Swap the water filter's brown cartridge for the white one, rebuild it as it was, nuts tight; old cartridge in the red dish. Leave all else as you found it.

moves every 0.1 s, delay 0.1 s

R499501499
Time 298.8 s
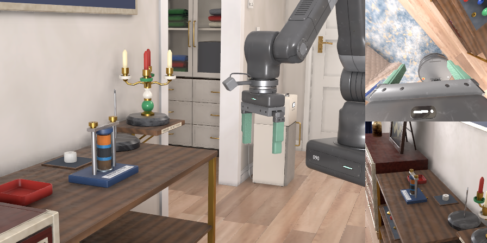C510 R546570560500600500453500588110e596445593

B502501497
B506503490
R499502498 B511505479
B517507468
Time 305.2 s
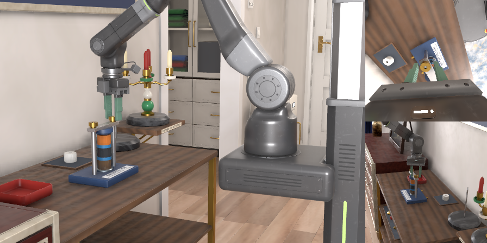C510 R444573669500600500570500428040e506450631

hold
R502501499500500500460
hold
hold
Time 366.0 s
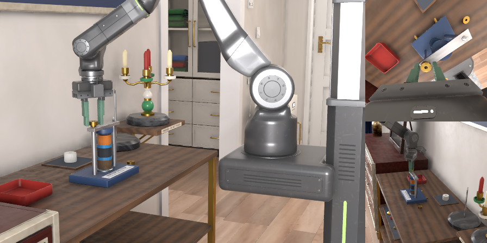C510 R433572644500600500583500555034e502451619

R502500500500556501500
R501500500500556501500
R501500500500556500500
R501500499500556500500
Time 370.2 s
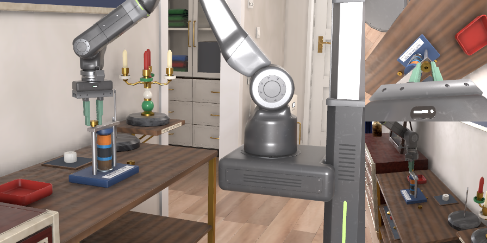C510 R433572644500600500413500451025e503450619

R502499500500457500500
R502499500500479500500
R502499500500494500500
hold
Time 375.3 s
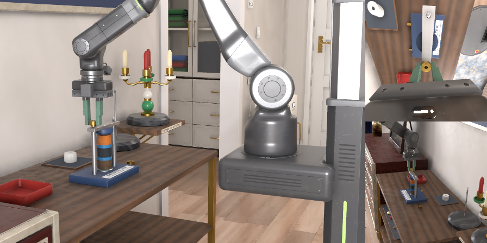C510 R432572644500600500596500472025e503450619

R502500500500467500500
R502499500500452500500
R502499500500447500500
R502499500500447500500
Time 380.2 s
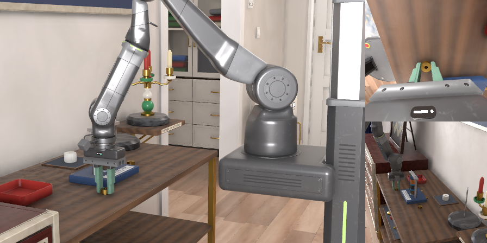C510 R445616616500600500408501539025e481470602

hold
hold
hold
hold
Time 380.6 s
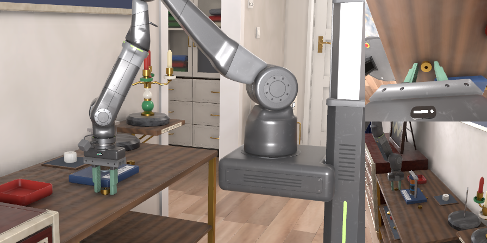C510 R445616615501600500408500539042e481470602

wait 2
R501487500
R501473501
R501459502
R501452503
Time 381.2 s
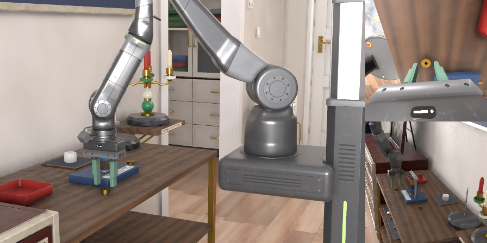C510 R445608616501600500408500539042e485466602

R500448507
R499449512
R498451518
R498453523
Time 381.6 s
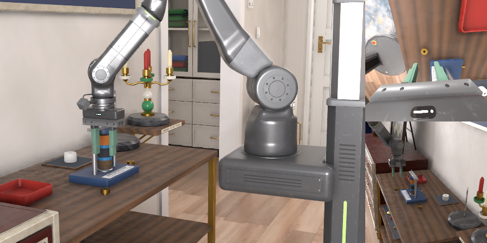C510 R444586620500600500408500539042e500452606

R497458530
R495463536
R495471542
R495478546
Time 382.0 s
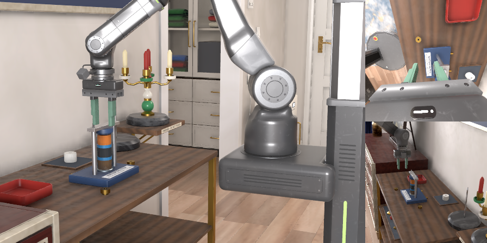C510 R442570631500600500408500539042e511445613

R494490549
R494500547
R496510534
R499516519
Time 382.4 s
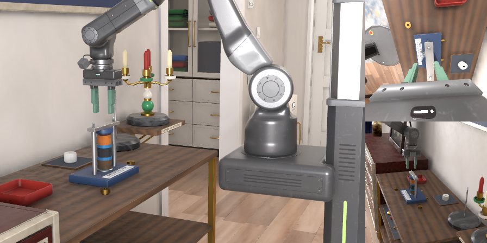C510 R439565654501600500408501540042e510446621

R500515507
R501510501
hold
R501501499
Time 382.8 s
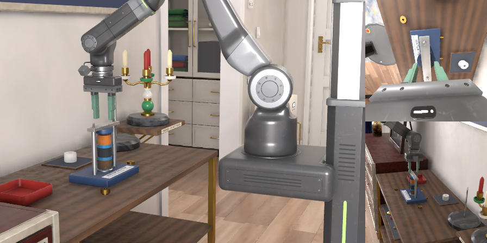C510 R438570657501600500408501539042e506449624

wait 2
R501508500
R501515500499501501500
R501516500
R502511500500500500500
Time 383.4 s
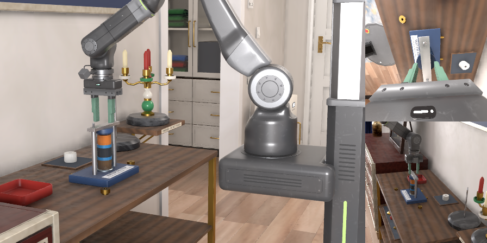C510 R438573657500600500408500540042e504450625

R502505499
R501502499
hold
hold
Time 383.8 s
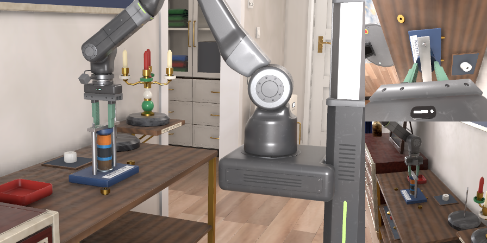C510 R438576657500600500408500540042e502451625

R502500499500500500460
R502500499500500500460
R501500500500500500460
R501500500500500500462
hold
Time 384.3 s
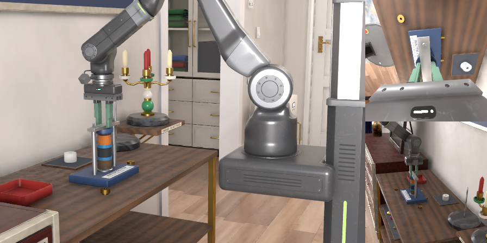C510 R438576657500600500408500540025e502451625

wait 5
R501491499
R501482499
R501477499
R504478499
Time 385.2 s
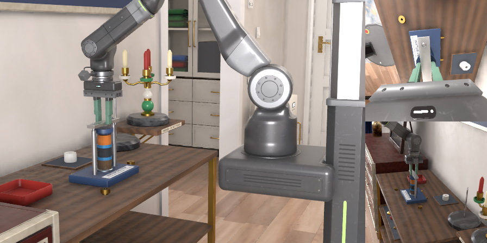C510 R438572657500600500408500540025e505450625

R513487495
R524498489
R534513484
R540526482
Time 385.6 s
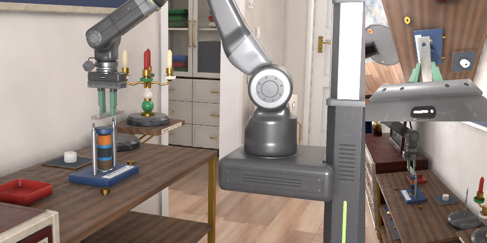C510 R443567655500600500408500540025e511446623

R539536483
R535542484
R530547487
R524550489
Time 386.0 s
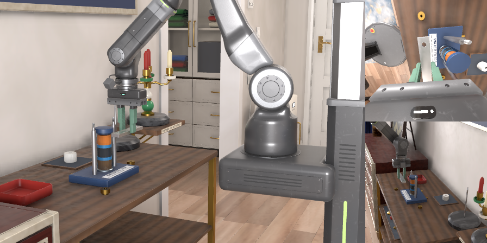C510 R459581648500600500408500540025e511446621

R518552492
R514553494
R509548496
R505540498
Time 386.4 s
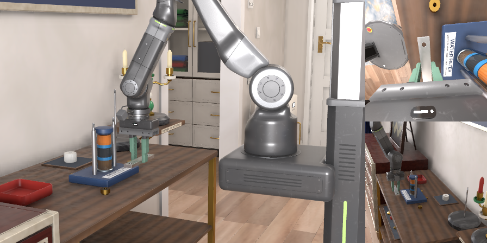C510 R467603644501600500408501540025e495456622

R502527499
R501516500
R501506500
hold
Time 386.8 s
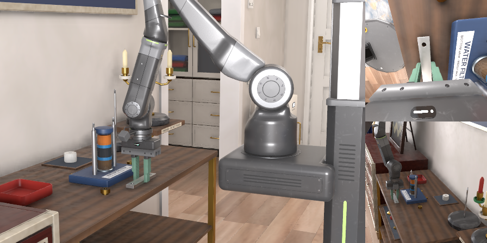C510 R468615644500600500408501540025e485466624

hold
R501501500500500501517
hold
hold
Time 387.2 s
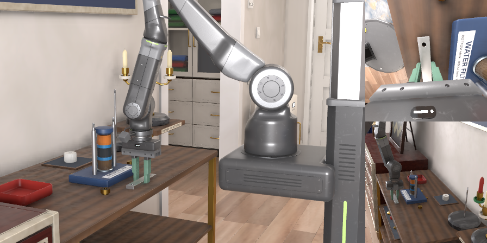C510 R468616644500600500408500540025e485466624

R501501499500500500500
hold
hold
hold
hold
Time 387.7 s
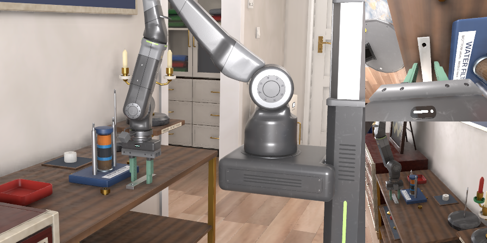C510 R468616644500600500408500540042e485467624

R501487500500501500500
R501473500500504500532
R500459501500509500500
R498452501500513500500
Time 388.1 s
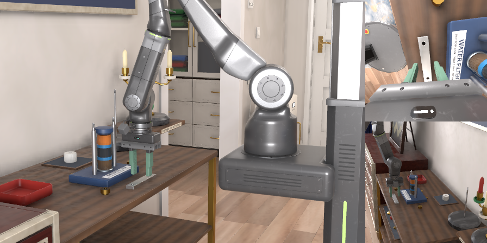C510 R468608644500600500410500544042e489462623

R494448503500515500500
R490448505500515500500
R484450507500516500500
R478453509500516500500
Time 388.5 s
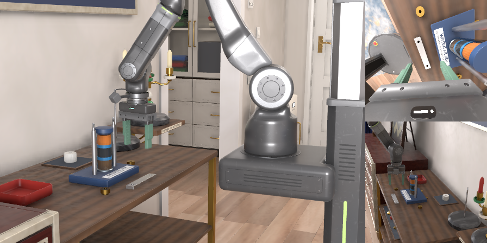C510 R465589645500600500420500560074e508447621

R471459513500515500500
R465467516500515500500
R460479518500516500500
R459491518500515500500
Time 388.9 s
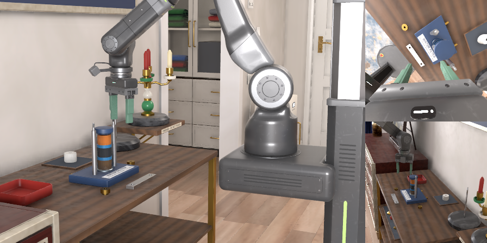C510 R453570651500600500436500577074e515443621

R469504514500514500500
R482513508500512500500
R493513503501507500500
R499510501
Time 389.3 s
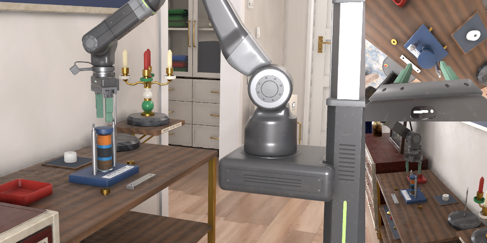C510 R438571657500600499455501589074e506449625

hold
hold
hold
R501510499
R501519499
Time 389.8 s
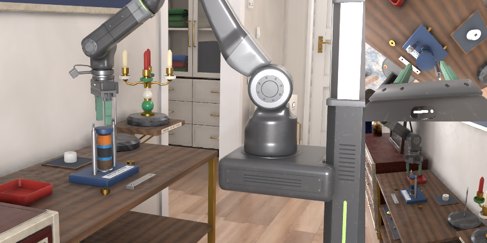C510 R438573657500600500456500590074e504450625

R501524499499500500500
R502524499
R502519500500500501500
R502512499
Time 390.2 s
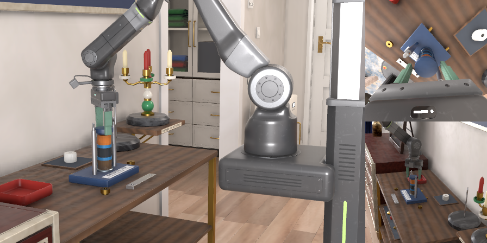C510 R438582657500600499456501590074e499454626

R501506499
hold
hold
hold
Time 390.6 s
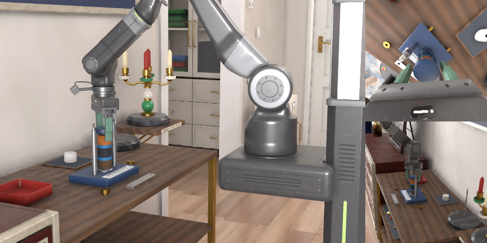C510 R438585657500600500456500590074e497455627

R501500500500500500479
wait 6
R502500499500500500493
R502500499500500500504
hold
hold
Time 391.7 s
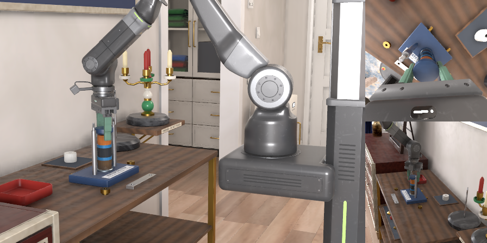C510 R438585657500600500455500590057e497455627

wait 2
R501488499
R501474499
R501461500
R502458500
R501457500
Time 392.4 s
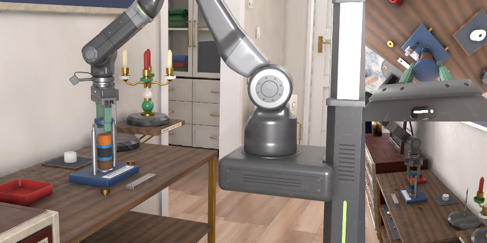C510 R438576657500600500455500590057e503451625

R501457500
R501456500
R503455500
R507454504
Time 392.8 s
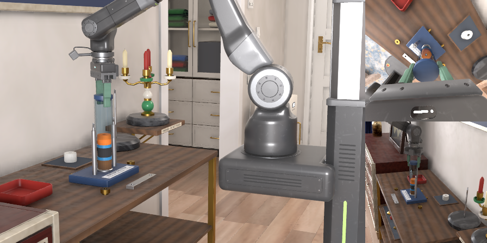C510 R438560657500600500455500590057e513445623

R514457510
R523470518
R531486524
R535504528
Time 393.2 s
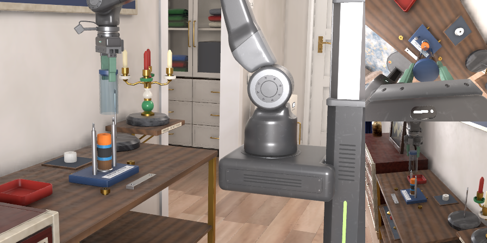C510 R444540661500600500455500590057e524439623

R536518529
R534529527
R532535524
R528540521
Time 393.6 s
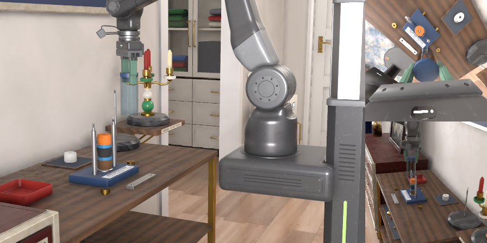C510 R458546674500600499455500590057e529438627

R524543518
R520546515
R517547512
R514549509
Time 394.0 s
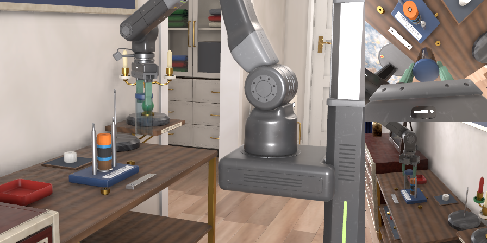C510 R468564682500600499455501590057e523442634

R510549506
R507543503
R503534501
R502523499
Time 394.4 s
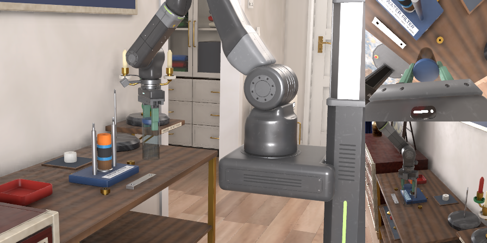C510 R472585685500600499455501590057e513449643

R501513499
R501506499
hold
hold
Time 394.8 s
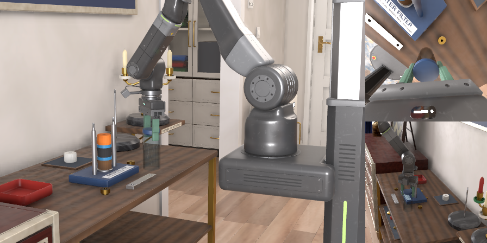C510 R473592685500600500455500590057e508453646

R501500499
hold
hold
hold
R501501499500500500517
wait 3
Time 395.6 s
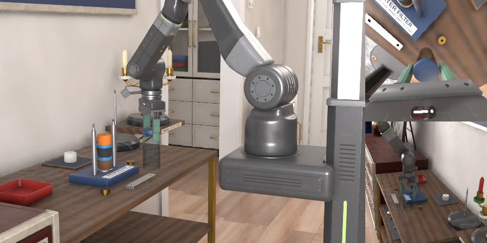C510 R473592685500600500455500590074e508453646

hold
hold
R501487500
R501473499
R499465497
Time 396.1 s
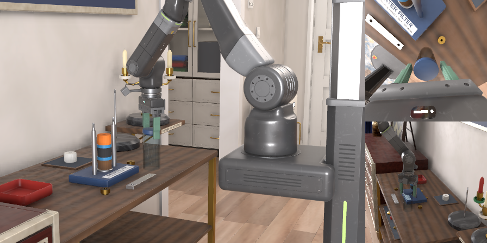C510 R473588685500600500455500590074e510452645

R494465494500500500486
R482468485
R472471476
R464476469
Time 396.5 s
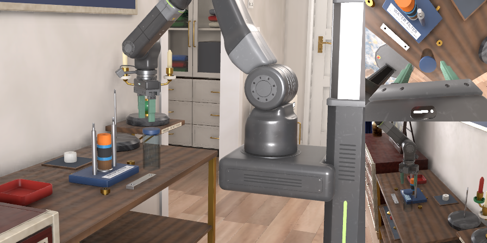C510 R467573681500600500456500590068e517445638

R461481467
R459488465
R460495465
R463507468
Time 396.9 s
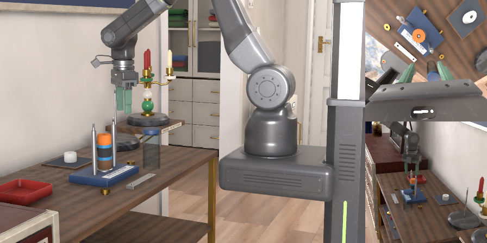C510 R450566667500600500456500590060e515444629

R469518473
R480525483
R491526492
R499520497
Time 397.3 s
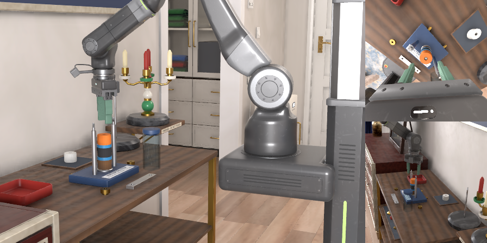C510 R439572657501600500456500590060e505450625

R501512499
R502505500
hold
hold
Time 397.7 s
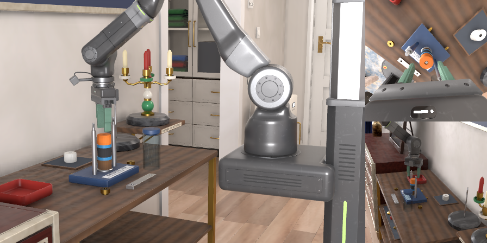C510 R438578657500600500455500590060e501452626

hold
R501511500
R501522500
R501531500
R501535499
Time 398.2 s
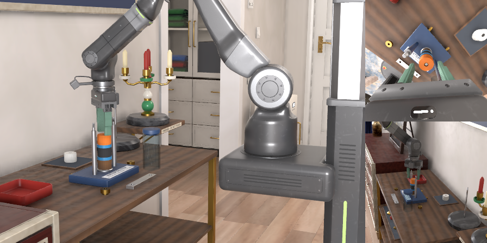C510 R438581657500600500455500590060e499454626

R501535499
R501531500
R501523500
R501515500
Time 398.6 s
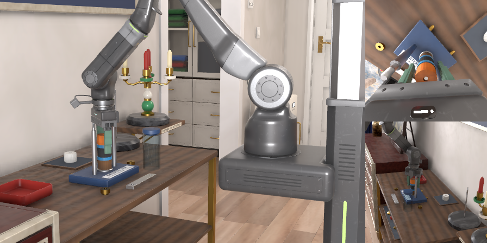C510 R438595657500600499455501590060e490462628

R502508499
hold
hold
hold
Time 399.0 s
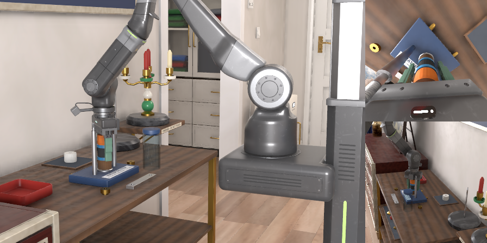C510 R438601657500600500455500590060e488464629

R501500500501500500460
R501500500501500500460
R501500499500500500460
hold
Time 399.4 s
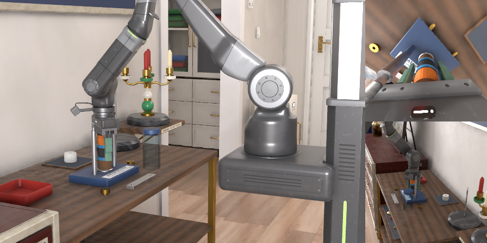C510 R438601657500600500455500590060e488464628

R501500500
R501500500500500501460
R501500500500500501490
R501500500500500500490
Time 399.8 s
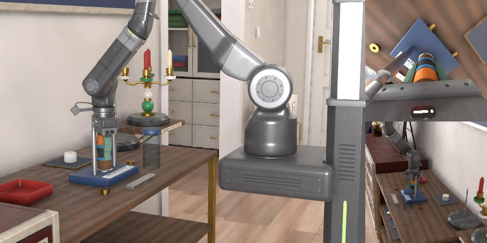C510 R438601657500600500455500589044e488464629

R501501500500500500490
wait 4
R501490500
R501478500
R501467499
